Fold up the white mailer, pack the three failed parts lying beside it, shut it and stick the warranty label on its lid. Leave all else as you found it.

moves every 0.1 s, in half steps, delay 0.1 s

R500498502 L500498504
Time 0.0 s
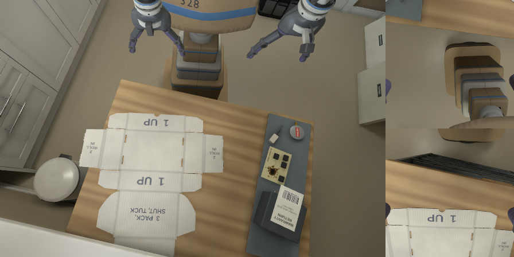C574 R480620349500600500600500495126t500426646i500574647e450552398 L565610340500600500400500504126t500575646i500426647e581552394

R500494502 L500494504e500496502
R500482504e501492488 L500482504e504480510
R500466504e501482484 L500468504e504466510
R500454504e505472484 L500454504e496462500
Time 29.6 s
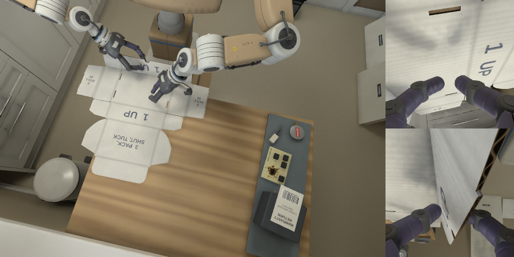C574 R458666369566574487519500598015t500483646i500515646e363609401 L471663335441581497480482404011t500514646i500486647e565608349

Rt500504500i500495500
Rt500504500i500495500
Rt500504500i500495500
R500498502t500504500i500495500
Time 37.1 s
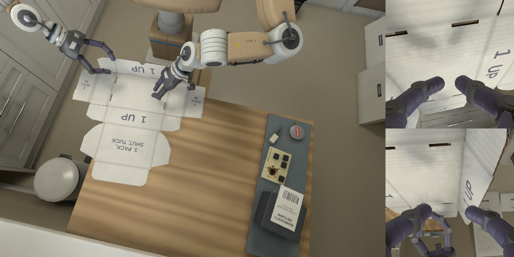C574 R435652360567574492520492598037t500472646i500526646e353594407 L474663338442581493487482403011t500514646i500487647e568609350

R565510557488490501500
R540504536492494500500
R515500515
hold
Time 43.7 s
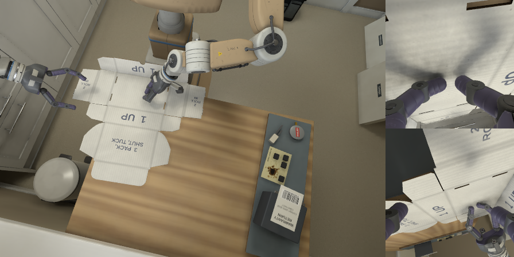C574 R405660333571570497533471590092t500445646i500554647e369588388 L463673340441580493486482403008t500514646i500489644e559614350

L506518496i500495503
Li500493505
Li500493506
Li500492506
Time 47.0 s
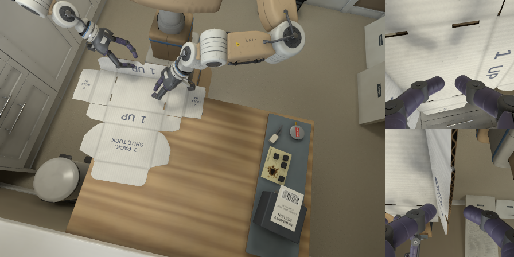C574 R451661369566575490515500599028t500478646i500522647e358602403 L474663338442581493486482403011t500514646i500486647e568608349

R512516491t500505500i500495500
Rt500505500i500495500
Rt500505500i500495500
Rt500505500i500495500
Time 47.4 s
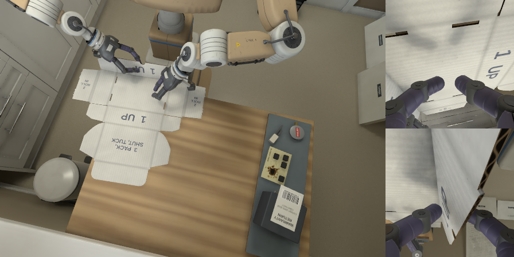C574 R454666367566575490515500599016t500484646i500517647e361605401 L474663338442581493486482403011t500514646i500486647e568608349

Rt500505500i500495500
Rt500505500i500495500
Rt500505500i500495500
Rt500505500i500495500
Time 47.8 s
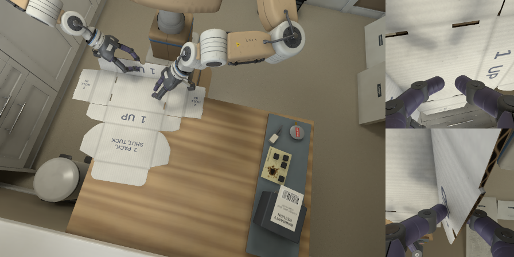C574 R454666367566575490515500599004t500490646i500511647e361605401 L474663338442581493486482403011t500514646i500486647e568608349

Rt500501499i500498499
Rt500506497i500489495
Rt500512493i500480489
Rt500516492i500476487
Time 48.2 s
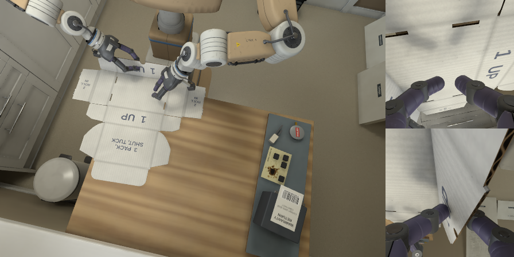C574 R454666367566575490515500599001t500492646i500509647e361605401 L474663338442581493486482403011t500514646i500486647e568608349

hold
R500498500500506500500
R500498498500512500500
R500496498500510500500
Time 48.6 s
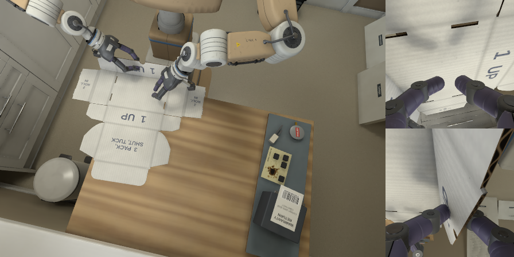C574 R454666366566575489517500599000t500493645i500508646e361605401 L474663338442581493486482403011t500514646i500486647e568608349

hold
hold
hold
Rt500507497i500488495
Rt500500501i500499500
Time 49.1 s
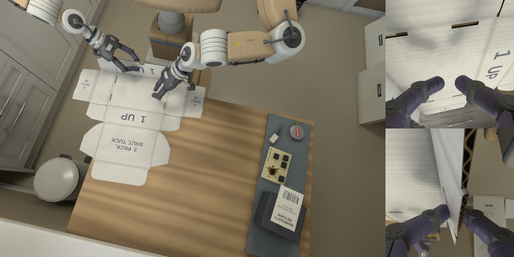C574 R454665366565574486521500598000t500493646i500508646e361606402 L474663338442581493486482403011t500514646i500486647e568608349

Rt500498500i500502500
Rt500496500i500504500
Rt500489499i500510499
Rt500483500i500517500
R502498502t500487500i500513500
Ri500507500
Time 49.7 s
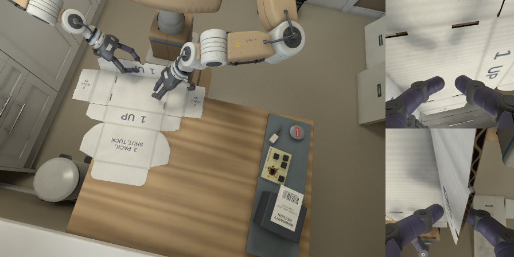C574 R454666366565575486521500598019t500482646i500517646e361606402 L474663338442581493486482403011t500514646i500486647e568608349

hold
hold
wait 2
R494486508
R485468519
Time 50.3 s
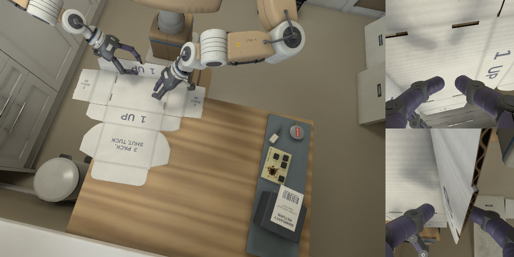C574 R454665366565575486521500598032t500475646i500524646e361606402 L474663338442581493486482403011t500514646i500486647e568608349

R477454527
R473450529
R479460523
R492480510
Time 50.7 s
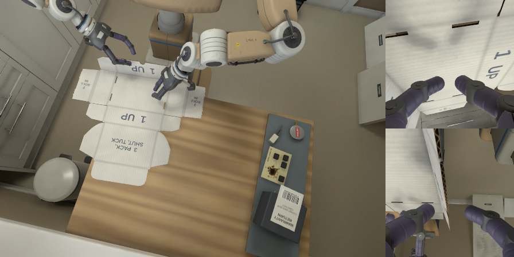C574 R448656371565575485521501598032t500475646i500524646e356601406 L474663338442581493486482403011t500514646i500486647e568608349

hold
hold
L502496502
R498480500t500487500i500513500 L502478502
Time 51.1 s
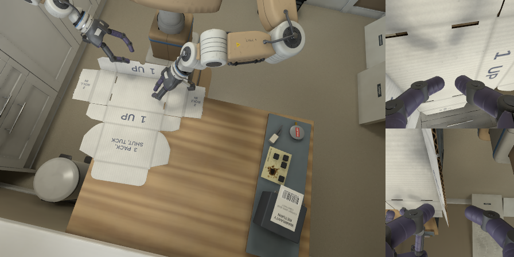C574 R448655371565575486521500598032t500475646i500524646e355599407 L474663338442581493486482403011t500514646i500486647e568608349

R492448494502500500500t500475500i500525500 L502446502
R473444475506502498500t500473500i500528500 L500422502
R446474453510506498500 L500416502
R427500435514508495500 L492452502
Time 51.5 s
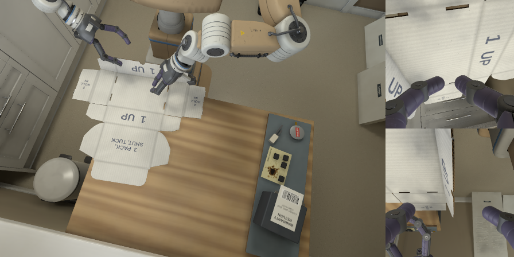C574 R444647368566574487522497597081t500450646i500548647e353594407 L474652338441581493486482403011t500514646i500487647e567602348

R423510432514508495500 L478520505
R423512432514506495500t500499500 L466570508
R423512432514508497500 L464584508
R425510432514508497500e524480459 L470578507
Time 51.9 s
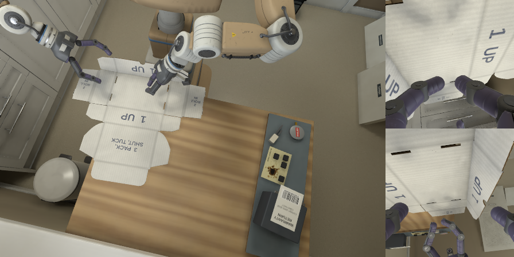C574 R427649352568573492527485595091t500446646i500554646e353593408 L468657339442581494486482403011t500514646i500487647e563603347

R425512434514508497500 L478570507
R427518435514508497500 L486554505
R433528441514508497500 L496536504
R446544455510506500500e573490426 L502526504
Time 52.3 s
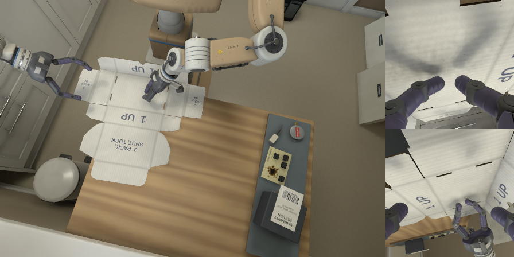C574 R410653338571571497531473591092t500446646i500554646e360589397 L464671339442581494486482403011t500514646i500487647e559612350

R467562476e558514453 L504520502
R484558493500502504500e535528474 L506522500
R496534500 L506520496i500497502
R500508500 Li500495504
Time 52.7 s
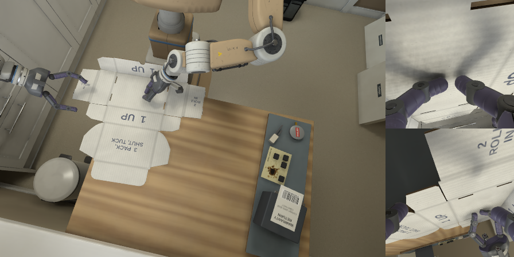C574 R404664333571571497533471590092t500446646i500554646e371590387 L463673341440580494486482403007t500514646i500491643e559614351

Li500494505
Li500493505
Li500493506
Li500492506
Li500492506
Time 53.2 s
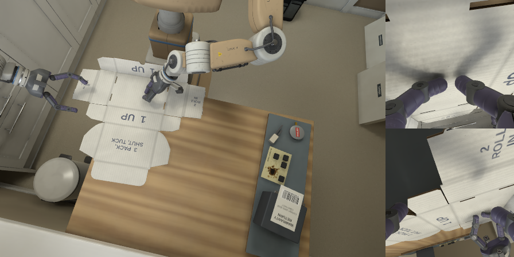C574 R404665333570571497533471590092t500446646i500554646e372591387 L463673340440580494486483403008t500514646i500490644e559614351

R504498500 Li500491506
Li500490506
Li500490507
Li500489507
R502502502
R504526504 Li500488506
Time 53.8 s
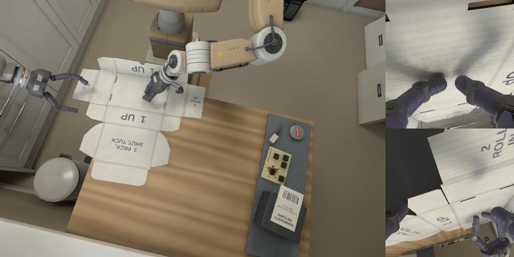C574 R404665333570571497533471590092t500446646i500554646e372591386 L463673340440580494486483403008t500514646i500489645e559614351

R508550504 L504522498i500487506
R522554499500502500500
R538546492 Li500486506
R553524487
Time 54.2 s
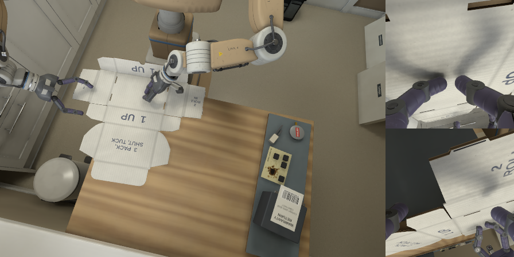C574 R406674333570571497533471590092t500446646i500554646e375597385 L463672340440580494486483403008t500514646i500489646e559614351

R565504485 Li500485506
R571496483 Li500484506
R571494483
R559488487496502502500 Li500484507
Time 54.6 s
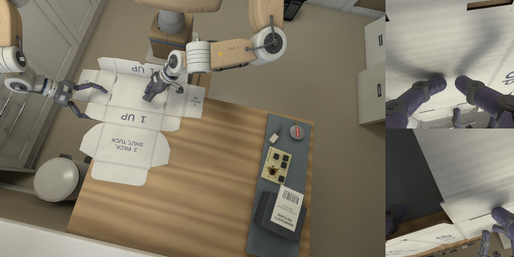C574 R419677330570571497534471589093t500445646i500554646e380600384 L463672340440580494486482403008t500514646i500489646e559614351

R552480493490504502500 Li500483507
R542470506482508505500t500504501
R529466517474512509500t500506502 Li500483507
R523468525471514511500t500508502
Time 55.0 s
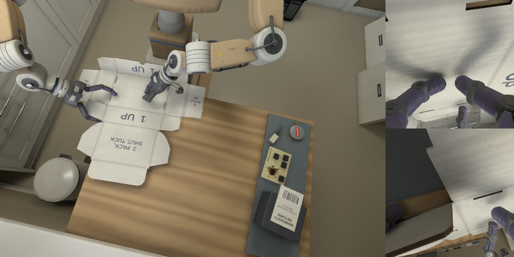C574 R428674327567573488539478589098t500439644i500554646e374601387 L463672340440580494486483403009t500514646i500488646e559614350

R521472529469516512500t500510502 Li500482507
R522480533467516512500t500511502
R520486535467516512500t500512502 Li500481507
R520492535469514512500t500513502
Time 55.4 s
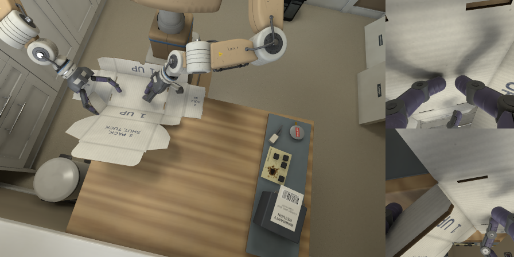C574 R431669331557573464551502586098t500439645i500554646e361605401 L463672340440580494486483403009t500514646i500488646e559614350

R520498533470514509500t500514502
R515500525480508507500t500514501 Li500480507
Rt500515501
Li500479507
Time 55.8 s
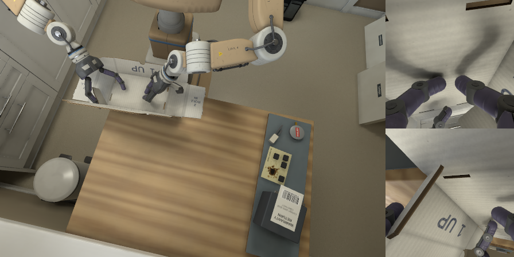C574 R433668336547568444560522577096t500442646i500554646e357610410 L463672340440580494486482403009t500514646i500488646e559614350

Rt500514501
Li500479507
R508506510494498506500
R508514510487496513500t500513500 Li500478507
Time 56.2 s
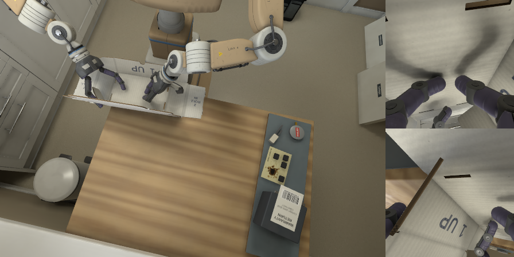C574 R432667336547568443560523577093t500444646i500554646e357610410 L463672340440580494486482403009t500514646i500488646e559614350

R508518510485496513500
R506518508489496511500
R504518508490496508500 Li500477507
R502524508491496512500i500500501
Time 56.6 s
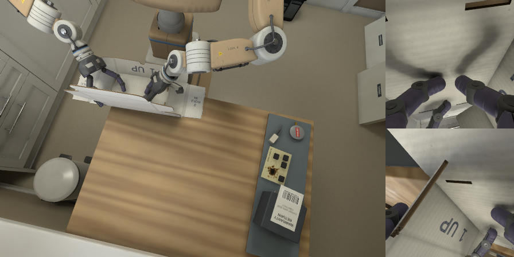C574 R432669336543564436558534574090t500447646i500554646e357613412 L463672340441580494486482403009t500514646i500488646e559614350

hold
Rt500509501i500501502
Ri500502502 Li500476507
hold
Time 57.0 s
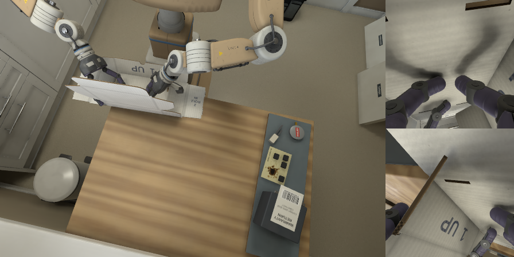C574 R433669336543563435559536573089t500447646i500552646e356614414 L463672340440580494486482403009t500514646i500488646e559614350

Rt500509501i500503502 Lt500504500i500472506
R500524502495496514500t500508501 L504514500t500508500i500466505
Ri500504502 L504502500i500464505
Ri500504502 L504488504i500464504
Ri500504502 L506478508i500467502
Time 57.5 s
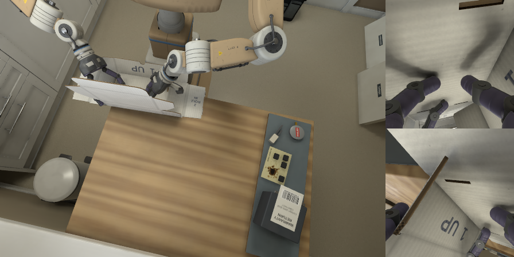C574 R432669336543562435559535573089t500447646i500553646e356614414 L463671339441581493487482403027t500521646i500478648e559614350

R502526504t500507500i500504502 L538476500500500502500
Rt500506501 L582478490502498506500i500504499
Ri500505502 L607482487506496508500i500522498
L611484485506496508500i500525497
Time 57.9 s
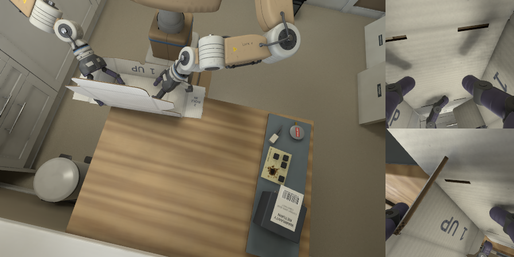C574 R432669336543563435558535573089t500447646i500552647e356614414 L475667338440579494488483402049t500522646i500456650e567612351

Rt500506500i500506501 L611484485506496508500i500518497
Ri500507501 L609484483506498510500i500509498e598472543
Ri500508501 L593488467506498508500
L570492449504498506500
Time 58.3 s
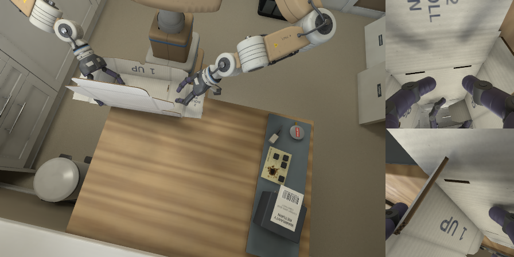C574 R433669337543563435558535573089t500446646i500552647e356614414 L498664334435576495492487401028t500522646i500478647e591607359

Rt500506500i500509500 L539498430
L510502419
Ri500510500 L497502442500500500500
Rt500505501i500510500 L499500478
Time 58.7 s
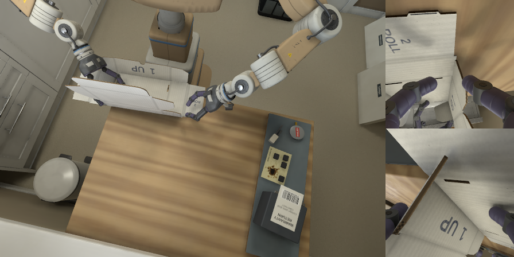C574 R433669336543563435558535573089t500446646i500552647e356614414 L505664319433574496492488401027t500522646i500478647e592604359

Ri500510500
L502498502
Ri500511500 L498500500
Rt500505500 L474502503
